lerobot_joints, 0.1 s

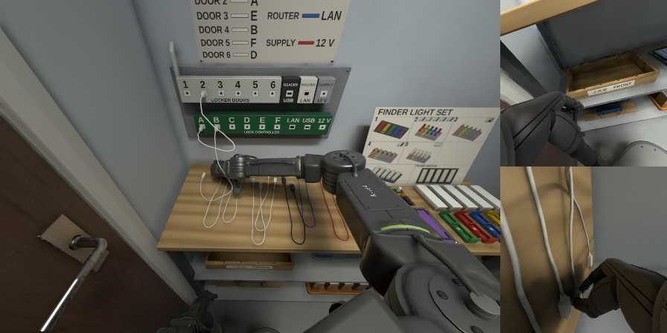R joints 76 38 -95 86 31 -35 3, 674 -147 832, 63 -34 -70, 47 88 0, 2, tips 13 29 104, 14 48 105, 5 37 57, -8 33 51, -18 33 46. L joints -29 4 -26 126 0 -68 23, 265 17 661, -23 -32 -92, -97 13 20, 81, tips 13 10 103, 18 -89 104, 3 -90 105, -11 -90 102, -24 -88 86. Torso joints 646. Base. Head -24 40. Camera 130 -36 1326, 70 -31 -64, -41 -91 0
{"right_j1.pos": 76.2, "right_j2.pos": 37.6, "right_j3.pos": -94.8, "right_j4.pos": 86.1, "right_j5.pos": 30.9, "right_j6.pos": -35.2, "right_j7.pos": 2.9, "right_grip.pos": 2, "right_thumb_x.pos": 12.8, "right_thumb_y.pos": 28.6, "right_thumb_z.pos": 103.9, "right_index_x.pos": 13.7, "right_index_y.pos": 48.5, "right_index_z.pos": 105.2, "right_middle_x.pos": 5.4, "right_middle_y.pos": 37.0, "right_middle_z.pos": 57.0, "right_ring_x.pos": -8.1, "right_ring_y.pos": 33.5, "right_ring_z.pos": 51.0, "right_little_x.pos": -17.8, "right_little_y.pos": 33.5, "right_little_z.pos": 46.4, "left_j1.pos": -29.0, "left_j2.pos": 3.6, "left_j3.pos": -25.9, "left_j4.pos": 126.3, "left_j5.pos": -0.1, "left_j6.pos": -68.4, "left_j7.pos": 22.9, "left_grip.pos": 100, "left_thumb_x.pos": 12.7, "left_thumb_y.pos": 10.3, "left_thumb_z.pos": 103.3, "left_index_x.pos": 17.7, "left_index_y.pos": -89.0, "left_index_z.pos": 104.3, "left_middle_x.pos": 3.3, "left_middle_y.pos": -89.5, "left_middle_z.pos": 105.3, "left_ring_x.pos": -10.5, "left_ring_y.pos": -90.1, "left_ring_z.pos": 102.1, "left_little_x.pos": -23.7, "left_little_y.pos": -87.9, "left_little_z.pos": 85.7, "t1.pos": 646.0, "forward.pos": 0.0, "left.pos": 0.0, "turn_left.pos": 0.0, "pan.pos": -24.1, "tilt.pos": 40.0}

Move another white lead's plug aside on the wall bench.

{"right_j1.pos": 76.2, "right_j2.pos": 37.6, "right_j3.pos": -94.8, "right_j4.pos": 86.1, "right_j5.pos": 30.9, "right_j6.pos": -35.2, "right_j7.pos": 2.9, "right_grip.pos": 0, "right_thumb_x.pos": 13.9, "right_thumb_y.pos": 38.4, "right_thumb_z.pos": 101.0, "right_index_x.pos": 15.4, "right_index_y.pos": 39.1, "right_index_z.pos": 101.8, "right_middle_x.pos": 5.4, "right_middle_y.pos": 37.0, "right_middle_z.pos": 55.1, "right_ring_x.pos": -8.2, "right_ring_y.pos": 33.5, "right_ring_z.pos": 49.3, "right_little_x.pos": -17.8, "right_little_y.pos": 33.4, "right_little_z.pos": 44.5, "left_j1.pos": -29.0, "left_j2.pos": 3.6, "left_j3.pos": -25.9, "left_j4.pos": 126.3, "left_j5.pos": -0.1, "left_j6.pos": -68.4, "left_j7.pos": 22.9, "left_grip.pos": 100, "left_thumb_x.pos": 12.6, "left_thumb_y.pos": 10.3, "left_thumb_z.pos": 103.3, "left_index_x.pos": 17.8, "left_index_y.pos": -89.0, "left_index_z.pos": 104.3, "left_middle_x.pos": 3.3, "left_middle_y.pos": -89.5, "left_middle_z.pos": 105.3, "left_ring_x.pos": -10.6, "left_ring_y.pos": -90.1, "left_ring_z.pos": 102.1, "left_little_x.pos": -23.7, "left_little_y.pos": -87.8, "left_little_z.pos": 85.8, "t1.pos": 646.0, "forward.pos": 0.2, "left.pos": -0.1, "turn_left.pos": 0.0, "pan.pos": -24.0, "tilt.pos": 40.0}
